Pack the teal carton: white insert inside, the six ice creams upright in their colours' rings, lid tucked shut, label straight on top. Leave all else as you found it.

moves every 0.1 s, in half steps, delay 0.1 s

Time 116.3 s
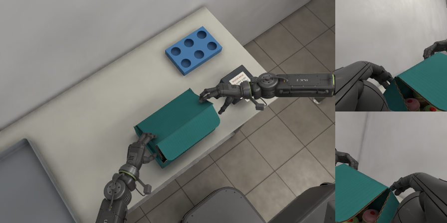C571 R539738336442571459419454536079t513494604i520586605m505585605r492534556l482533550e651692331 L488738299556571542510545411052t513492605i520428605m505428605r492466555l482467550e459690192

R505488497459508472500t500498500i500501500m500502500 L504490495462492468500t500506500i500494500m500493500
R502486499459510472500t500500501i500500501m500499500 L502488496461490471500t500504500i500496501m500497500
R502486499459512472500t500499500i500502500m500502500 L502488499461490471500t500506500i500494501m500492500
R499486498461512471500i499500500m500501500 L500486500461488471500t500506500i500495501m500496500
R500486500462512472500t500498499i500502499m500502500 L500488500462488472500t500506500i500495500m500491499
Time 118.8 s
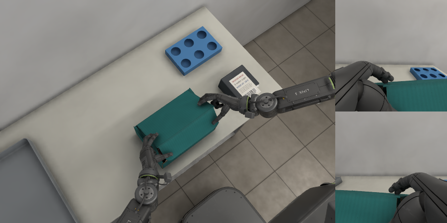C571 R536739330430561463444486582071t513500605i520580606m506586606r492534554l482533549e647685333 L496739300555561557564514424071t513500606i520419606m506415606r492466553l482467548e458686195

R500518500538508503500m499496500r499501499 L502518499515492536500i500501500
R499518498541510497500t499503500 L503518501506490542500i500501500
R501524494542512494500t498504500i500499500m499498500 L506524498503490541500t499498500i500502500m500502500
R504534488538512492500i500498500m500498500 L510532493501490538500
R507542486528510491500m500498500 L514540488497492528500t500497500m500502500
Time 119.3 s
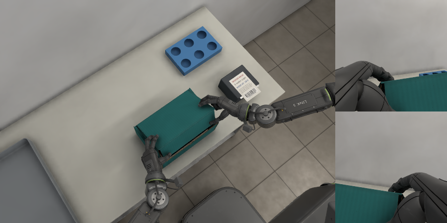C571 R536743331427567484449463578064t514503606i520578606m505582605r491534553l482533549e648695331 L495743300535567565561536430066t513498606i520422606m506418606r492466553l482467548e460693195

R508542483517508489500m500497500l501500499 L515540487493492519500i500501500
R507532488i500499500 L511532488m500502500r500499499
R504518492t499503499i500499500
R502508496501500497500 L502508496498500501500i500501499
Rt500504500i500499500m499497500r500500499 L502502499
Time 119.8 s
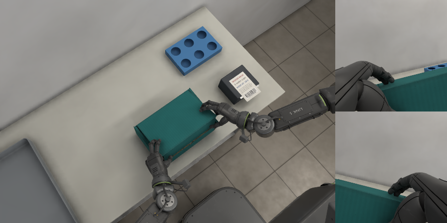C571 R537750329431572494451458576062t512504605i520576606m506581605r491534553l482533548e646699331 L497750298525572565560541431063t513496606i520423606m506418605r492466553l482467548e461698198

Rt500505500i500497500m499496500 Lt500499500m499503500
Lt500498500i500501500
Rt501505500r500500499l500501499 Lm499503500
R502500499498500497500t500503500m499497500l500500499 L502498499496500498500
R502498499489500488500t500501500i500501500m500499500l500499500 L502496496486500493500t500502499i500498500m499502500r500500501
R502496496481500479500t500499500m500501500r500500501l500499501 L502496496473500489500t500508499i500493500m500498500r500500502l500500501
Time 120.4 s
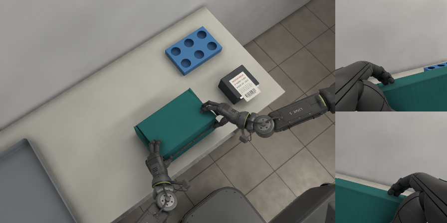C571 R537750329431572494450459576059t513505605i520574606m506581605r491534552l482534547e646699331 L497750298525573564560541431060t513495606i519425606m506419605r492466552l482467548e461697198

R504494495475498471500t500498500i500502500 L504494495466502485500t500510499i500491500m500496500
R504494492473498467500t500499500i500501500m499500500e478444522 L506494494463502484500m500498500r500500502l500500502e488444525
R506498491475498466500t500499500i500501500m499500500e471442522 L506498494463504484500t500507499i500495499m499495500
R506508491479498468500t500496500i500504500m499502500 L504506492465504487500i500496499m499495500r500501501
R507520493486496476500t500489499i500508500m499507500r500500501l501500501 L504520492471504493500
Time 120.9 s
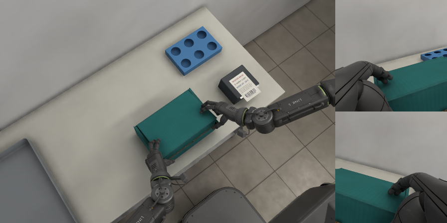C571 R538750328445581482444480581063t512504605i520576606m506584605r491534553l482533548e643691334 L498750297532582548562520424078t513506605i520415606m506415605r492466555l482467550e459689201

R506532494492496481500t500494500i500505500m499502501 L504530492479504497500t500502500m500499500
R503534498t500492499i500507499m498505501r500500502 L504534495
R502532499t500495499i500505499l500500501 L502532496
R502522499498500497500 L502522499497500499500
R501506497m498501500 L502504499m500502500
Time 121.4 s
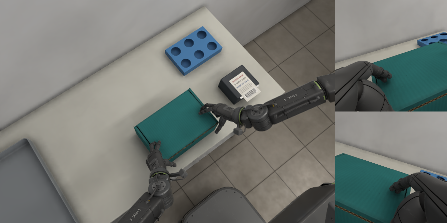C571 R539755327455586476441492580080t512493604i520586605m506591605r491534555l482533549e639689335 L499755296536586535561507421080t513510603i520412605m506410605r492467555l482467550e459687205

R501480497m498500500 L502478499
R501458497 L502456499
R502442499m500499500e505460504 L501444497
R503444498m501497500r500500501 L501444497
R502460496 L501460497
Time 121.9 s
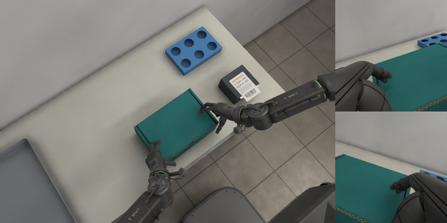C571 R539752327456586476441493581080t512491604i520587605m504591605r491534555l482533550e640686336 L499751296536587535561506421080t513510603i520412605m506412605r492467555l482467550e458685205

hold
hold
hold
hold
R502498499
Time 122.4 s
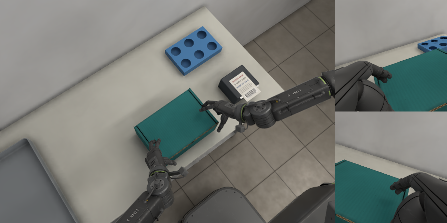C571 R539747326456586475441493581080t512491604i520587605m505589605r492534556l482533550e640683336 L498746296536587535561506421080t513510603i520412605m506412605r492467555l482467550e458682204

B497506500
B491518500
B484532500
B480541500
B480541500
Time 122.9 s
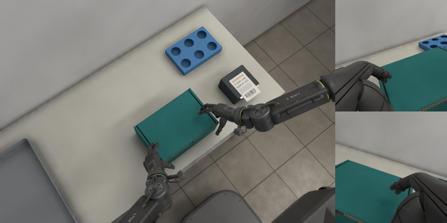C571 R537747321456586475441493581080t512491604i520587605m505589605r492534556l482533550e637683329 L496747291536587534561506421080t513510603i520412605m506412605r492467555l482467550e455682196

B484533500
B491518500
hold
hold
hold
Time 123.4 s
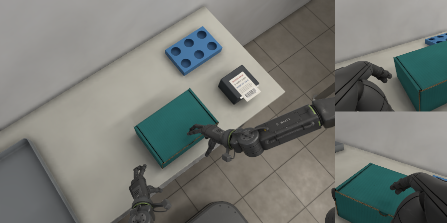C571 R528746305456587476441493581080t512491604i520587605m505589605r492534556l482533550e630683315 L487746274536586535561507421080t513509603i520412605m506412605r492467555l482467550e447682184

hold
hold
hold
L501500497
hold
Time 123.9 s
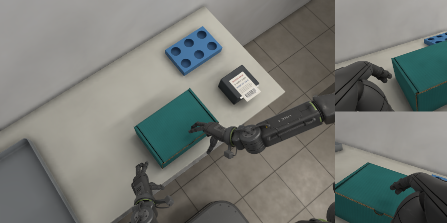C571 R529746306456586476441493580080t512491604i520587605m505589605r492534556l482533550e630683316 L488746275536586535561507421080t513509603i520412605m506412605r492467555l482467550e448682183

hold
hold
hold
hold
hold
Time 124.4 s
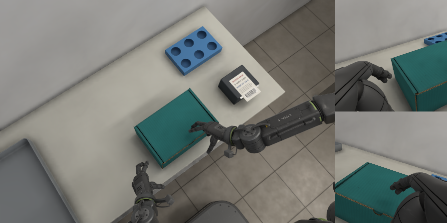C571 R529747307456586475441493581080t512491604i520587605m505589605r492534556l482533550e630683316 L488746276536587535561506421080t513509603i520412605m506412605r492467555l482467550e448682184

R526504517507502500500t500507501i500495501m500496500 L495496513503508508500t500496501i500505500m500505500
R553510536514504500500t500513501i500490501m500491500 L491494530507518514500t500490501i500510500m500510500
R582516553527506501500t500514501i500488500m500488500 L488492539510526522500t500488501i500513500m500513500
R598520564537510502500t500511500i500490500m500488500 L487492542511532527500i500512500m500513500
R606522568542512501500t500510500i500491500m500488500e586512456 L487492542512534528500i500513500m500512500
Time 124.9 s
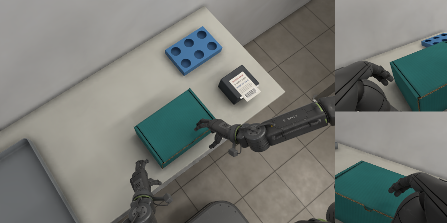C571 R535748311456588482442487581064t512502605i520577606m505580605r492534556l482533550e637684313 L487746279533588535554512417067t513502604i520422605m506422605r492467555l482467550e448681186

R607522570544512501500t500512500i500489500m500488500e584508453 L486492541512534528500t500497498i500513500m500512500
R606522571546512500500t500512500i500490500m500488500e577506453 L486490541513534527500t499497498i500512500m500512500
R606524571546512500500t500509500i500489500m500488500e566504455 L484492540513534527500t500492499i500512500m500512500
R608526572549512501500t501505499i500496499m500496499r500500499 L484492540512536528500t500488500i500512500m500512500
R608526572549512501500t502520494i499488497m500490497r500500498l500501499 L484492540513536530500t500488500i500511500m500511500
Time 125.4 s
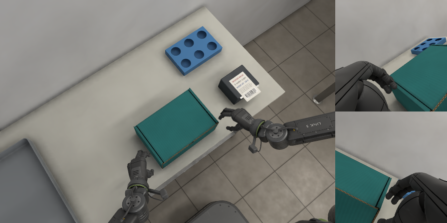C571 R556752327455588512449463578030t512519605i520562606m505562605r492534556l482533550e654686304 L484745288525590535530527409039t513493604i520442605m506441605r492467555l482467550e448679191

R607526570549512501500t500502499i500497499m500498499r500499500l500500501 L485492539513536530500t500488500i500505500m500505500
R606524571546512500500t501513496i499492498m500492498r500500499l500500499 L485492539513534530500t500489500i500503500m500504500
R606524571546512500500t499491503i501503502m500502502r500500501l500500501 L485492539512534528500t500489500
R602522569544510501500i501503501 L484492540513534527500t500496499i500504499m500503499
R589520561534508501500t499491502 L485492542511530524500t501483493i498510496m499510495r500499498l500500498
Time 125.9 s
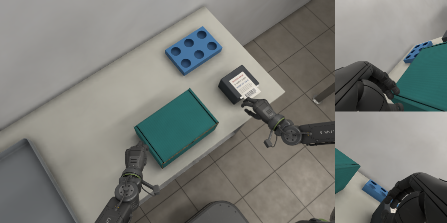C571 R577758343457579543456439566010t513530602i519553604m505554604r492534555l482533549e661687298 L480743296515591538500538408011t513475605i520451605m506451605r492467555l482467550e449678197

R572516550522504500500i500502500 L484492540509526520500t500497500i500499500m499500500r499500500l501500500
R547510531512502499500 L488494529507518514500t501490498i499503499m500503499r500500499l500500499
Lt501490496i499504498m500503498r500500498l501500498
R509500503 Lt499503502i501497501m500497502r500500501l500500501
Ll500500501
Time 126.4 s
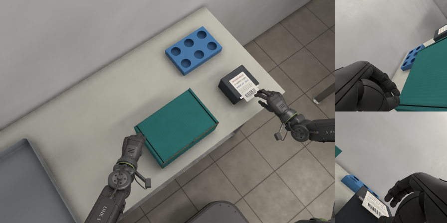C571 R591761353458571556458429557023t512522604i520557605m505557605r492534555l482533550e662688297 L477742304510591541480542412000t513464602i519456604m505457603r492466554l482467549e451678202

Lm500496502
hold
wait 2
R498496497
hold
hold
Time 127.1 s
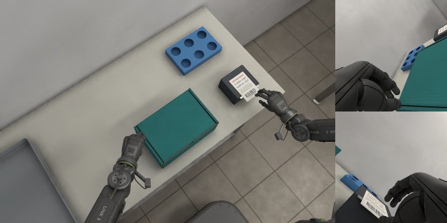C571 R591761353458571557458429557023t512521604i520557605m505557605r492534555l482533550e662688297 L477742304510591541479542412004t512469605i520452605m505452605r492466556l482467550e451678202

R499498498
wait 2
R491514508
R483528521500502500500e465522526
R478536529e456526532
R477532530
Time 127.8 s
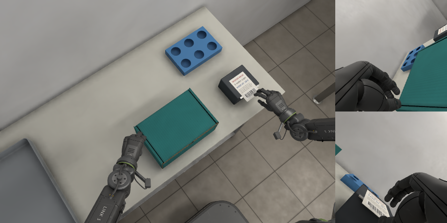C571 R590762354458571557458429557023t512521604i520557605m505557605r492534555l482533550e660689298 L477742304509591541479542412004t512469605i520452605m505452605r492466556l482467550e451678202

R480516523
R483502518t500501500i500499500m500499500
R491490511t500504500i500498500m500497499r500500499l501500499
R494488506t500502500m500497500r500499500l501500500
R498488501i500499500m500499500r500499500
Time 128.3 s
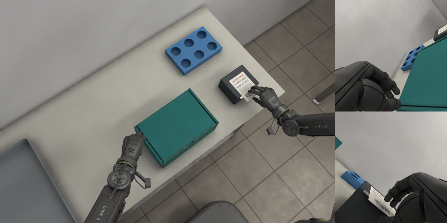C571 R586766360458571557458429557021t513523604i520557605m505556605r492534555l482533550e655692302 L477742304510591541479542412004t512469605i520452605m505452605r492466556l482467550e451678202

Rt501505499i500497499m500497499r500500499l500500499
R499492496t500503500i500496500m500496500r500501500l500500501
Rt500503500m500497500l500500501
R501494494t500498501i500501501m500501501r500500501l500500501
Rt500504499i500499499m500498499r500500499l500500499
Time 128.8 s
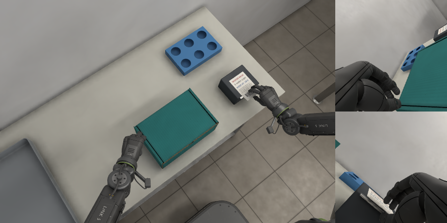C571 R586764360459571557458429557012t513527604i520552605m505551605r492534555l482533550e655691302 L477742304510591541479542412004t512469605i520452605m505452605r492466556l482467550e451678202

R501496497t500501500i500498500m500499500r500499500l500500499
Rt500502500r500500499
Rt500505499i499497500m500497499r500500498l500500498
Rt500503500i500497500m500496500r500500501l500500501
Ri500496500m500496500r500500501
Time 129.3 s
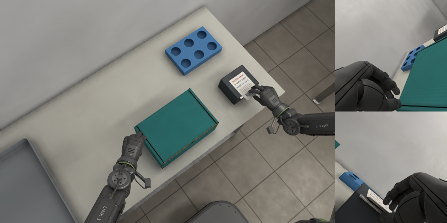C571 R586764360458571557458429557008t513529604i520550605m505550605r492534554l482533549e656691301 L477742304510591541479542412004t512469605i520452605m505452605r492466556l482467550e451678202

Rt500501501i500496500m500497501
Rt500502501i500495500m500496500
Rt500503500i500495500m500495500
Rt500505500
Rt500504499i500499499m500499499l501500499
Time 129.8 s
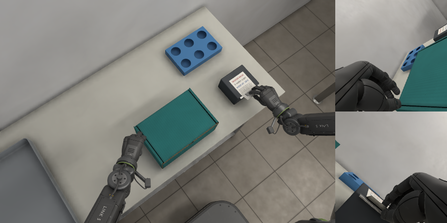C571 R586764360458571557458429557000t513532605i520545606m505544606r492534555l482533550e656691301 L477742304510591541479542412004t512469605i520452605m505452605r492466556l482467550e451678202

Rt501508497i499498499m500497498r500501498l501500498
R499498498t501510496i499497498m500496497r500500497
R498486501i499494498m500494497l501500498
R497472502r500500498l500500498
R493458504r500500498l500500498
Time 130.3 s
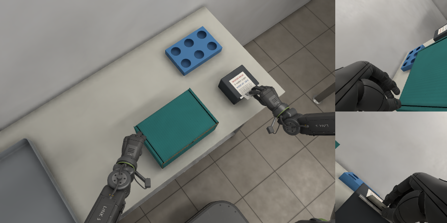C571 R586764360458571557458429557000t513534604i520544605m506544605r492534553l483533548e656691301 L477742304510591541479542412004t512469605i520452605m505452605r492466556l482467550e451678202

R493452504r500500498l500500498
R493448507
R493446507i498496498r500500498l500500498
R493436507
R492432503
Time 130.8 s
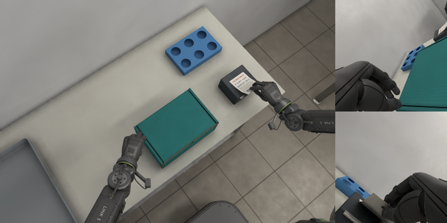C571 R585755362459571557458429557000t513534604i520543605m506543605r492533550l482533546e659687299 L477742304509591541479542412004t512469605i520452605m505452605r492466556l482467550e451678202

R481430493501498502500r500501498l500501498
R465434480504498502500
R439436464506500506500
R415440449509500506500
R395444438510500508500r499501499l500501500
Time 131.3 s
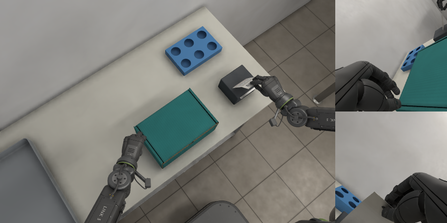C571 R580742360458570558459428556000t513534604i520544605m506543605r492534548l482534543e663683297 L478742304509591541479542412004t512469605i520452605m505452605r492466556l482467550e451678202

R387450432513498508500e444514545
R383460429514498510500e428520554
R382466428514498510500
R380476426511498509500
R379482425511500509500
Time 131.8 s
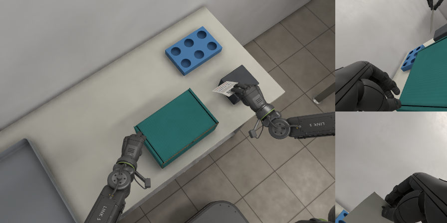C571 R558733348454562563463422550000t513534604i520544605m506543605r491535547l482535543e653686305 L477742304510591541479542412004t512469605i520452605m505452605r492466556l482467550e451678202

R378488423513500508500e388560542 L501498497
R378494423514498510500e387580525
R378500423514498510500e389600507
R379506425512498511500e393614488
R385512426511500509500e397620473
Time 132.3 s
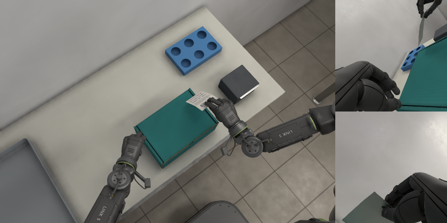C571 R533730334450554568467416543000t513534604i520544605m506543605r491535547l482535543e632699312 L477742304509591541479542412004t512469605i520452605m505452605r492466556l482467550e451678202

R394518432508500509500e406618457
R417524445506500506500e429600451
R444526460e453576455
R470522477e475546471
hold
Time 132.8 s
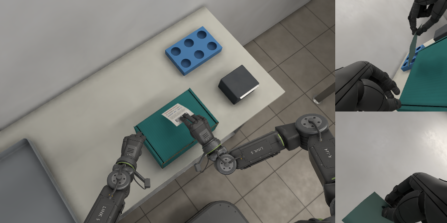C571 R513734322447547571472412538000t513534604i520544605m506543605r491535547l482535543e615720305 L477742304510591541479543412004t512469605i520452605m505452605r492466556l482467550e451678202

hold
hold
hold
hold
hold
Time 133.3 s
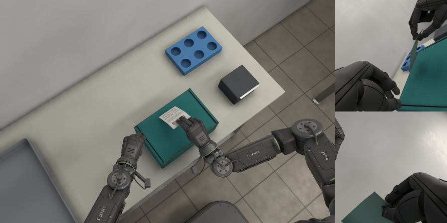C571 R512736321447547571472412538000t513534604i520544605m506543605r491535547l482535543e613723303 L477742304510591541479543412004t512469605i520452605m505452605r492466556l482467550e451678202

R504498499
hold
hold
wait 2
R503510498502500499500e503512491
R503522498503500498500e507522481 L504500502
